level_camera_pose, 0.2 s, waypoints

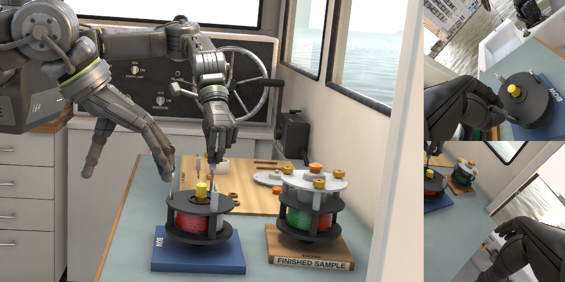R -97 198 643, 0 100 1, 97 0 23, 81, tips 13 -10 103, 18 89 104, 3 90 105, -11 90 102, -24 88 86. L 21 277 1036, 2 100 -1, -30 1 95, 6, tips 13 -28 104, 20 -45 105, 6 -49 105, -8 -36 48, -18 -35 44. Base. Camera 467, 2 23 97, 100 -7 0
R476550411500600501597500523081t500500500i500500500m500500500r500500500l500500500 L505569509502600499470501595006t500500500i500500500m500500500r500500500l500500500 B500500500

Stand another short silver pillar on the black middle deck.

L505574509502600499470501595000t501492498i499503499m499504499
